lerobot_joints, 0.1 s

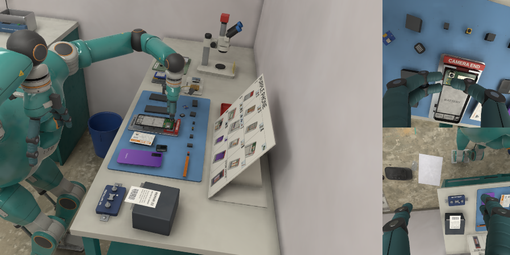R joints 142 95 -61 125 136 -112 -16, 307 -251 275, 0 0 -100, 0 100 0, 126, tips 0 -75 146, 12 74 147, -12 74 147. L joints 102 74 -61 103 -85 95 -24, 519 244 51, 0 0 -100, 21 -98 0, 13, tips 0 16 130, 12 -14 130, -12 -14 131. Torso joints 361. Base. Camera 694 -777 782, -7 79 -60, 98 15 9
{"right_j1.pos": 141.9, "right_j2.pos": 94.8, "right_j3.pos": -61.1, "right_j4.pos": 125.1, "right_j5.pos": 136.5, "right_j6.pos": -112.1, "right_j7.pos": -16.0, "right_grip.pos": 100, "right_thumb_x.pos": 0.0, "right_thumb_y.pos": -74.9, "right_thumb_z.pos": 145.6, "right_index_x.pos": 11.5, "right_index_y.pos": 73.6, "right_index_z.pos": 146.7, "right_middle_x.pos": -11.5, "right_middle_y.pos": 73.6, "right_middle_z.pos": 146.7, "left_j1.pos": 102.0, "left_j2.pos": 74.2, "left_j3.pos": -61.5, "left_j4.pos": 103.4, "left_j5.pos": -85.3, "left_j6.pos": 95.0, "left_j7.pos": -24.2, "left_grip.pos": 10, "left_thumb_x.pos": 0.0, "left_thumb_y.pos": 15.8, "left_thumb_z.pos": 130.0, "left_index_x.pos": 11.5, "left_index_y.pos": -14.2, "left_index_z.pos": 130.4, "left_middle_x.pos": -11.5, "left_middle_y.pos": -14.2, "left_middle_z.pos": 130.8, "t1.pos": 360.6, "forward.pos": 0.0, "left.pos": 0.0, "turn_left.pos": 0.0}

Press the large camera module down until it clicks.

{"right_j1.pos": 141.9, "right_j2.pos": 94.8, "right_j3.pos": -61.1, "right_j4.pos": 125.2, "right_j5.pos": 136.5, "right_j6.pos": -112.1, "right_j7.pos": -16.0, "right_grip.pos": 100, "right_thumb_x.pos": 0.0, "right_thumb_y.pos": -74.9, "right_thumb_z.pos": 145.6, "right_index_x.pos": 11.5, "right_index_y.pos": 73.6, "right_index_z.pos": 146.8, "right_middle_x.pos": -11.5, "right_middle_y.pos": 73.6, "right_middle_z.pos": 146.8, "left_j1.pos": 101.2, "left_j2.pos": 73.9, "left_j3.pos": -61.7, "left_j4.pos": 103.5, "left_j5.pos": -86.0, "left_j6.pos": 94.2, "left_j7.pos": -24.5, "left_grip.pos": 10, "left_thumb_x.pos": 0.0, "left_thumb_y.pos": 15.9, "left_thumb_z.pos": 129.9, "left_index_x.pos": 11.5, "left_index_y.pos": -14.2, "left_index_z.pos": 130.3, "left_middle_x.pos": -11.5, "left_middle_y.pos": -14.3, "left_middle_z.pos": 130.7, "t1.pos": 360.6, "forward.pos": 0.0, "left.pos": 0.0, "turn_left.pos": 0.0}
